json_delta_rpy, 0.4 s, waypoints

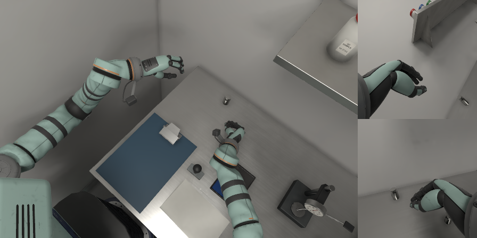R 707 -135 972, 43 66 -62, 84 -55 0, 0, tips 13 35 105, 18 45 106, 4 43 105. L 623 62 1203, 59 -32 -74, -66 35 -67, 14, tips 13 -26 105, 18 -52 105, 4 -52 105. Camera 297 -189 1767, 34 24 -91, 65 -76 5

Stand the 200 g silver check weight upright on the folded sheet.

{"right": {"position": {"x": 19.6, "y": 9.1, "z": 0.6}, "rotation": {"roll": 0.1, "pitch": 0.2, "yaw": -1.8}, "grip": 0.49, "thumb": {"thumb_x": 0.0, "thumb_y": -24.5, "thumb_z": 0.0}, "index": {"index_x": 0.0, "index_y": 23.6, "index_z": -0.2}, "middle": {"middle_x": -0.1, "middle_y": 24.5, "middle_z": -0.1}}, "left": {"position": {"x": -0.8, "y": -1.1, "z": 0.6}, "thumb": {"thumb_x": -0.1, "thumb_y": 0.1, "thumb_z": 0.0}, "index": {"index_x": -0.4, "index_y": 0.4, "index_z": -0.5}, "middle": {"middle_x": 0.0, "middle_y": -0.1, "middle_z": 0.0}}}
